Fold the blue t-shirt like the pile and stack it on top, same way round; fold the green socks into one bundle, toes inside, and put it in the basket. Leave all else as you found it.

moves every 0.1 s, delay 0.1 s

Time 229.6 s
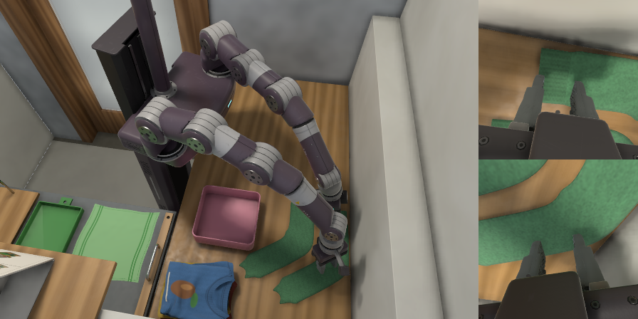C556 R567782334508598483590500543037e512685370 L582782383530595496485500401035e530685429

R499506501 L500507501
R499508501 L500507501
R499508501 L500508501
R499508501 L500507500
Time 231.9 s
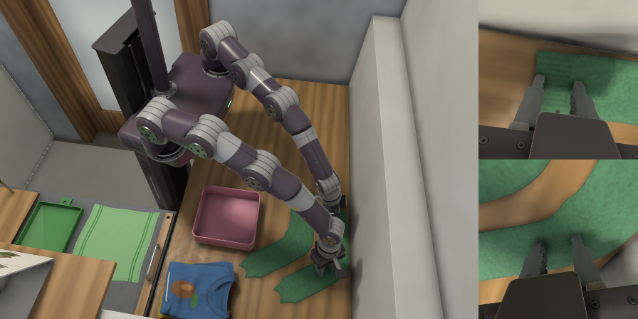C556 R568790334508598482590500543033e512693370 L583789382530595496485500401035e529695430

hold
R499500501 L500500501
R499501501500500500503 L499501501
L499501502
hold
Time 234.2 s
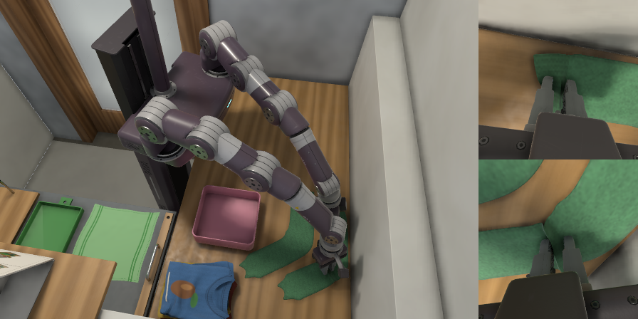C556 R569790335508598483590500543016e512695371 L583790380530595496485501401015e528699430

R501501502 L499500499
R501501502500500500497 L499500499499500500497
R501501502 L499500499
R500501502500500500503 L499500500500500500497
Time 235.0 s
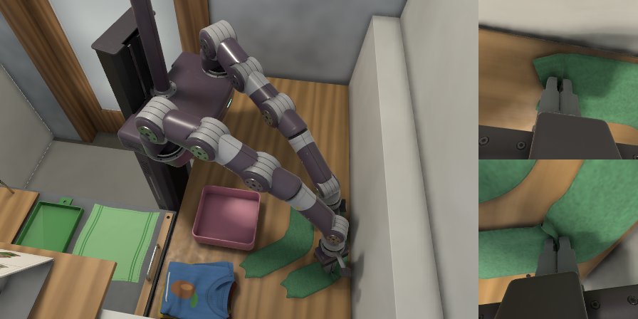C556 R570790336508598483590500543006e513697371 L582790379530595496485500401005e528702430

hold
hold
hold
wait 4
R498498501 L499497501499500499500
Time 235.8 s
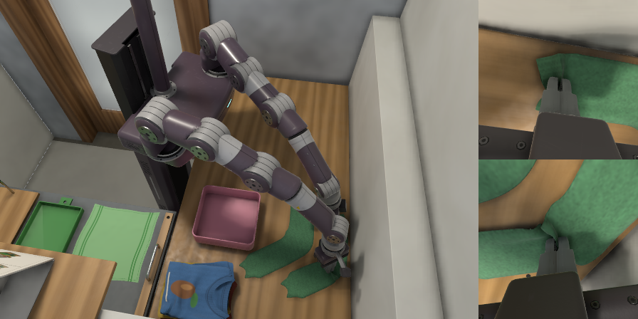C556 R571790336508598483590500543003e513697371 L582790379530595496485500401003e527702430

R497495501 L498494501499500498500
R496491500 L497491501500500497500
R495488500 L495488501500500497500
R494485500 L493485500499500498500
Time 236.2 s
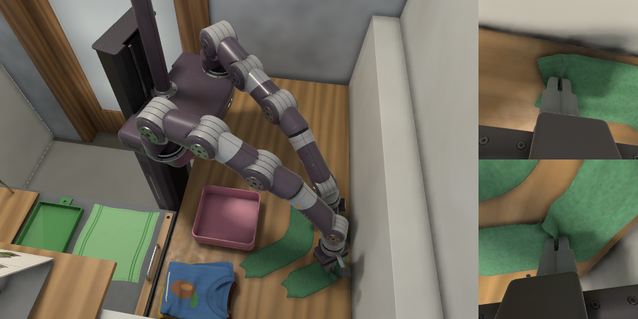C556 R570788335508598483590500543003e513694371 L582788379533594495485500401003e527696429

R492484499 L492484499499500498500
R490482498499500500500 L490482498500500497500
R489480497 L489480498500500497500
R486478497 L486478497500500498500
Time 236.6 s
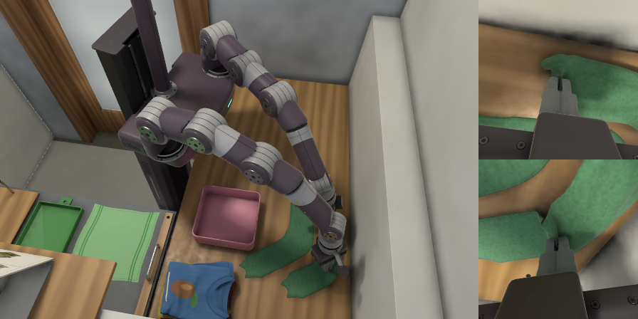C556 R567781334509598482590500543003e512685370 L578781377537593494484500401003e526686426

R484477496 L484478497500500498500
R484477496499500500500 L484477497500500498500
R483477496 L483477496500500498500
R483476496 L483477497
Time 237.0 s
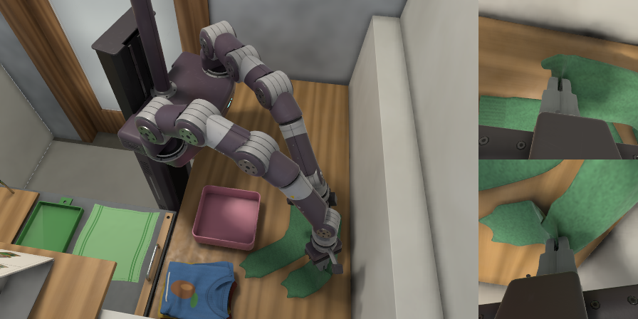C556 R560772332509598481590500543003e509672369 L572771375541591494484500401003e522674425

R483477497 L482478497500500499500
R482477497 L482478497
R481477497 L481477497
R480475497 L480475498
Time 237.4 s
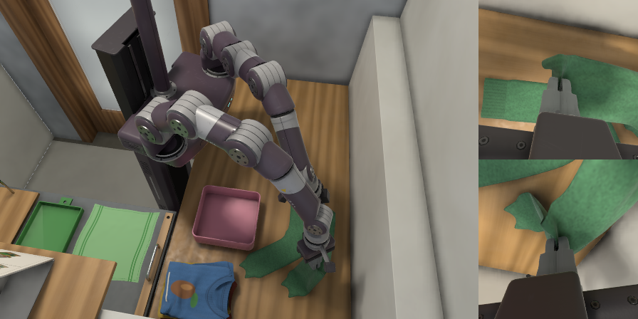C556 R553763330509598481590500543003e504661369 L565762373542590493484500401003e516665424

R478475497 L478475498
R477475497 L477475498
R477475498 L477476498
R476477499 L477478499
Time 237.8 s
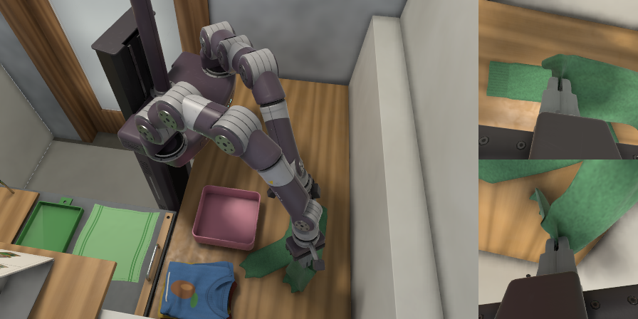C556 R544752328509598481590500543003e497649368 L556752372542590493484500401003e510655424

R476480499 L476481499
R477484500 L476485501
R478489502 L477489503
R477492503 L478492504500500501500
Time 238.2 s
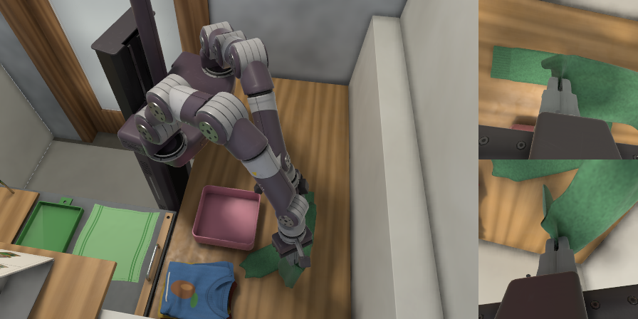C556 R534745328509598481590500543003e490640369 L546744371542590494484500401003e504648425

R477494504 L478495504
R476496505501500501500 L476496505500500502500
R476497506 L475497506
R476497506501500501500 L475497506501500502500
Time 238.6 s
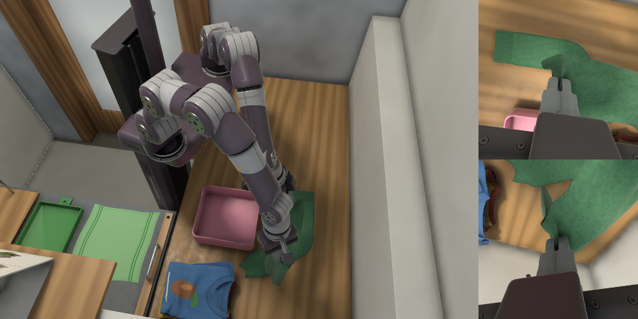C556 R524743329509598482590500543003e484635370 L536742373541591493484500401003e499643426

R475497506502500501500 L475497506501500503500
R476497505502500501500 L476497505500500503500
R477497505502500502500 L477498505500500503500
R478498505 L478498505501500503500
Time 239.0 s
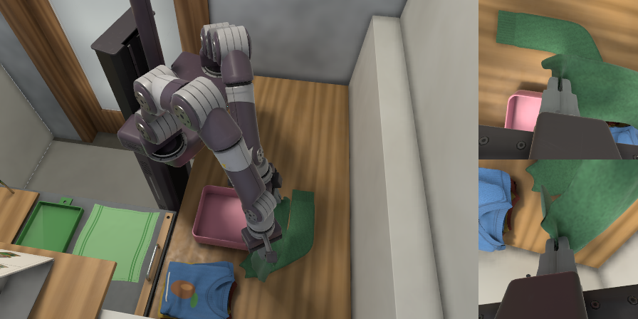C556 R515742331508598484590499543003e478631371 L527742374538592494484500401003e494640427

R480498505502500501500 L480498505501500503500
R483498504502500501500 L483499505
R486498504 L486499504500500502500
R488499504501500501500 L488499503500500502500
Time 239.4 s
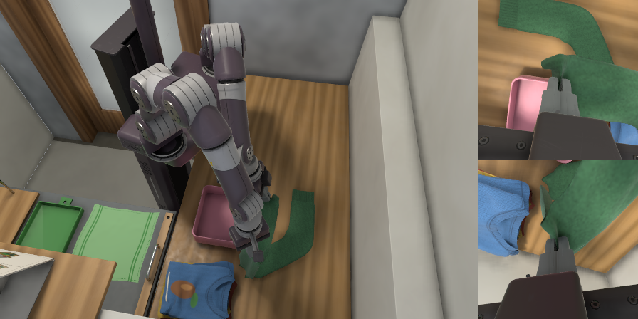C556 R506742332507599487590500543003e474629371 L518741376535593495484500401003e490638428

R490500503501500501500 L490500504500500502500
R491500503501500501500 L491501504500500502500
R491500503501500501500 L491501503
R492501503 L492501503500500501500
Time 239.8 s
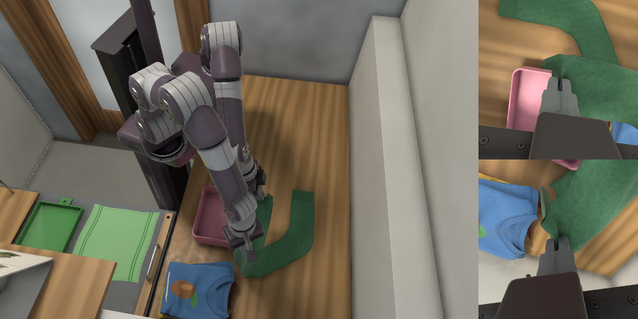C556 R502742333505599489590500543003e472628371 L514742377532594495485500401003e489637428

R494502503501500501500 L493501503500500501500
R495502502 L495502503500500502500
R496501502 L497502502
R498501502
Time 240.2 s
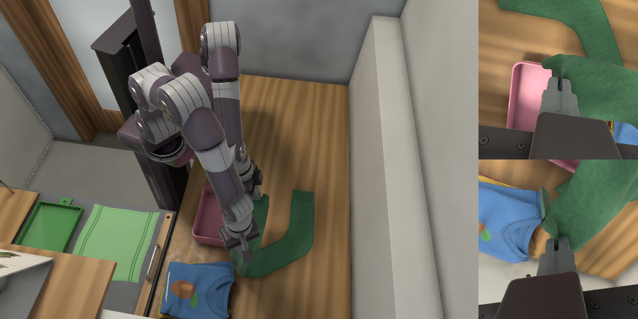C556 R500743334504599490590500543003e472628371 L511743377531595495485500401003e488637428

hold
R500499502501500500500
hold
R499499501500500500500
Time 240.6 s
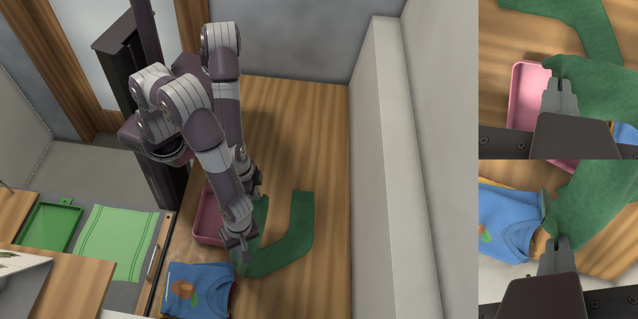C556 R499743334504599491590500543003e472628370 L511743377530595495485500401003e488637428

hold
hold
hold
hold
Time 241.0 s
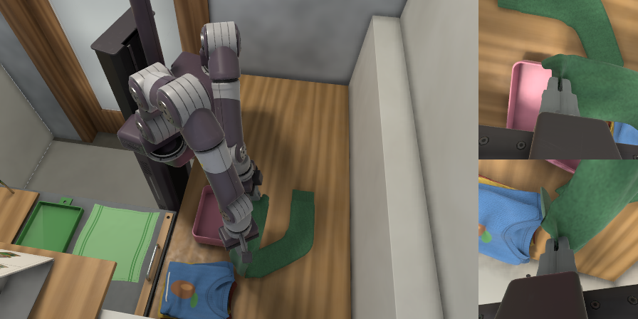C556 R499744334504599491590500543003e472628370 L511743377530595495485500401003e488637428

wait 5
R501502502 L501503502
R502506502 L502507503
R503508503 L503508503
R504508503 L504508503
